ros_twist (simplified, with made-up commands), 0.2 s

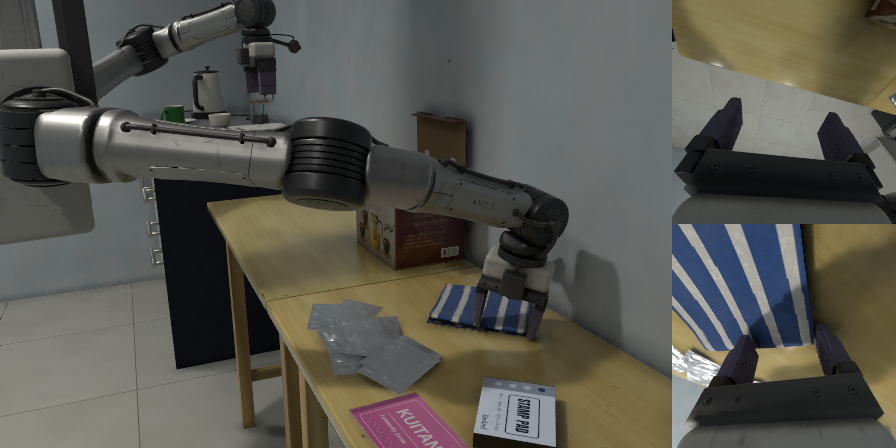R 638 -447 22, -11 13 -98, 64 -75 -17, 72. L 506 285 347, 0 0 -100, 0 -100 0, 94. Camera 61 -1093 425, 40 87 -28, 91 -42 -3

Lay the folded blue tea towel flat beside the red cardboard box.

right_twist: {linear: {x: -0.007, y: 0.009, z: 0.003}, angular: {x: -0.02, y: 0.01, z: 0.00}}
right_gripper: {position: 0.069}
left_twist: {linear: {x: 0.000, y: 0.000, z: 0.000}, angular: {x: 0.00, y: 0.00, z: 0.00}}
left_gripper: {position: 0.094}
